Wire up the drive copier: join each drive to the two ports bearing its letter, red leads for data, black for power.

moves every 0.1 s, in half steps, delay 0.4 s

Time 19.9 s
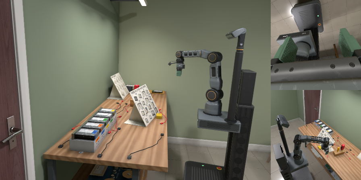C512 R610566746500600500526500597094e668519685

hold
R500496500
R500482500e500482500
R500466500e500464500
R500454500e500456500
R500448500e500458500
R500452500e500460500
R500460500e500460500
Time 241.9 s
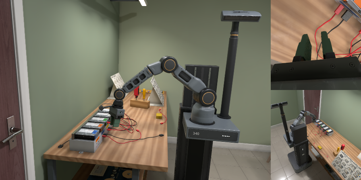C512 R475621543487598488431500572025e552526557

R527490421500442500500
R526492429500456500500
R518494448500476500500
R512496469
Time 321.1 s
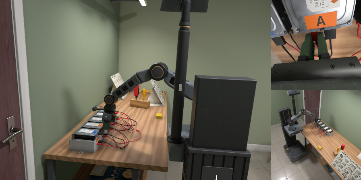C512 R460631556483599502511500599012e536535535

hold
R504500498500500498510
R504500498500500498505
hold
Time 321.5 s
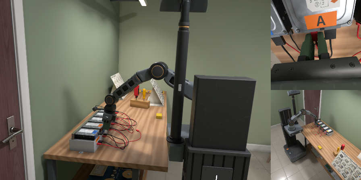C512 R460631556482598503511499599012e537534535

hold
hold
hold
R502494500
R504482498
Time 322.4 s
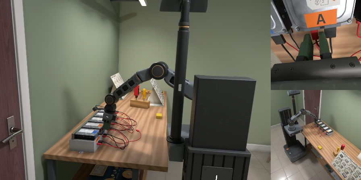C512 R461629556483598503511499599017e537533534

R583498564498534500500
R582516576498540500500
R580526579500546500500
R577530581500548498500
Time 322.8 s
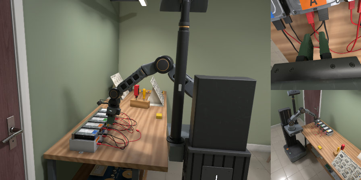C512 R471620560483598505522499598024e546523535

R577530581500548498500
R579528581500546500500
R578528579500544500500
R578532579502540498500
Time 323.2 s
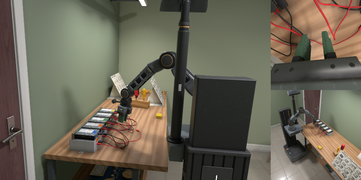C512 R489625577485598509553500585028e552519542

R567540568502532498500
R547550548500524500500
R527550527500516500500
R511538511
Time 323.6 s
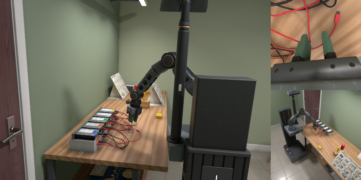C512 R506632595489598514578500563028e556521552

R502520502
hold
hold
hold
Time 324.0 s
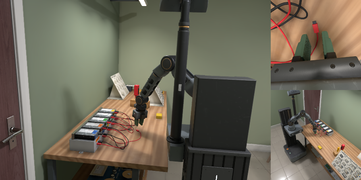C512 R513642602491598515585500552028e556526558

R500504498500500500491
R500512496500498500500
R501522494500496500500
R501528494500496500500
R500532496500496500500
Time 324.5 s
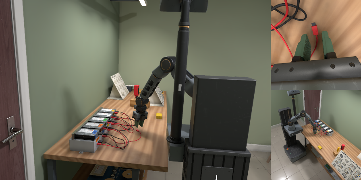C512 R513643602491598515585500552028e555527558

R500530496
R500522498
R500514500
hold
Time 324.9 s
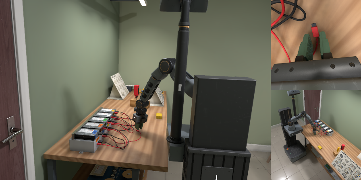C512 R513649601491598515584500555019e553530560

R502502500
R502502500500500500481
hold
hold
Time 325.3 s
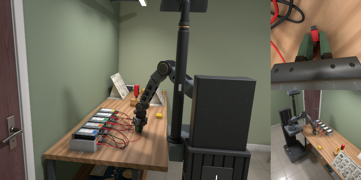C512 R513652601490598515584500555019e552533561

hold
hold
hold
hold
hold
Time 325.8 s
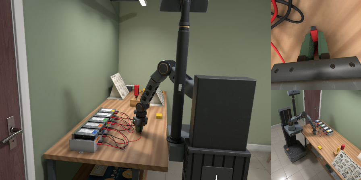C512 R513652601491598515584500555012e552533561

R500490498
R503476492
R512454479
R520438462
R517430438
R512436415500498500500
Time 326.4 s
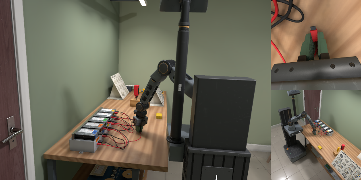C512 R514650600490598515584500555012e553531560

R502448398500494500500
R493460388498486500500
R485470386498478500500
R479474385498470498500
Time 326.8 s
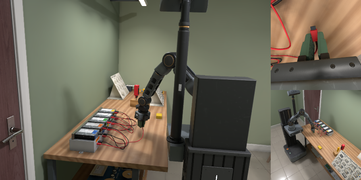C512 R517636587490598515583500555012e559517549

R473476386498464498500
R466478388498460500500
R458482389498458500500
R452484392498456500500
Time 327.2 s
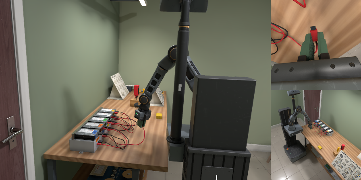C512 R514628563488598513574499568012e563509535

R439484398498456500500
R428484409500458500500
R408488439500462500500
R393496472498464500500
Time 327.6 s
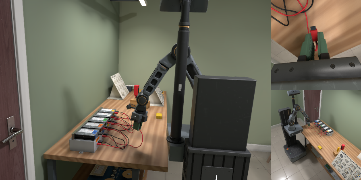C512 R506624539486599509549499587012e563507524

R387512499498472500500
R390528516500480502500
R407542518500488502500
R430548512
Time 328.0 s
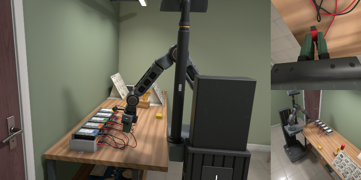C512 R487621525484599504522499597012e555512519

R453532507
R467514506
R481502504
R492500501
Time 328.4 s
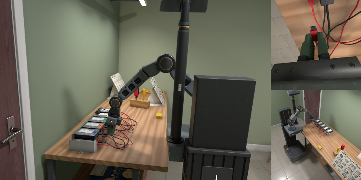C512 R467629528484599502512500599012e540526521

hold
hold
hold
R496500502
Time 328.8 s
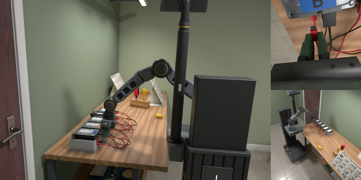C512 R463631528483599502513500599012e537529521

R490500503500498500500
R486502502
R486500502
R486500502
R488500503
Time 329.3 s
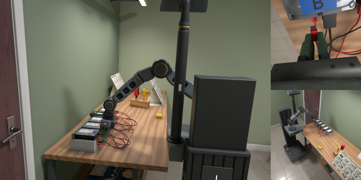C512 R461631528483599502512500599012e537530521

R488500503
R490500501
R488502501
R486502502
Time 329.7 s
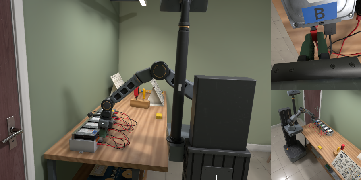C512 R458631529483599502512500599012e535533521

R486502502
hold
hold
hold
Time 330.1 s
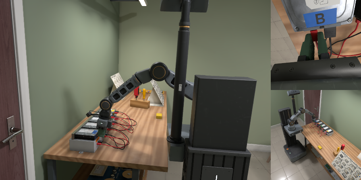C512 R457631529484599502512500599012e534534521

R488502503
R484502502
R484502502
hold
hold
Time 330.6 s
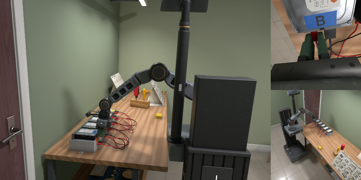C512 R457631529484599502512500599012e534535522

R490502501
R496502502
R500502500
R504502500
hold
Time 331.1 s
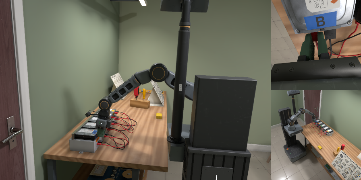C512 R456631529485599502512500599012e534535522

hold
R504500498500500498510
R504500498500500498505
hold
